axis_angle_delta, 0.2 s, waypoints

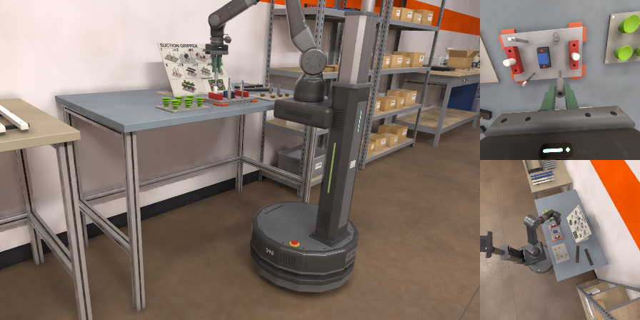R 451 244 1003, 0 0 -100, 1 100 0, 17. Base. Camera -880 1415 1153, 66 -68 -33, -70 -71 5

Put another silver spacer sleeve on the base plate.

position: 0.0 0.0 -4.3; rotation: -0.15 -0.01 -0.99 0.7; gripper: 0.0
base: 0.0 0.0 0.0
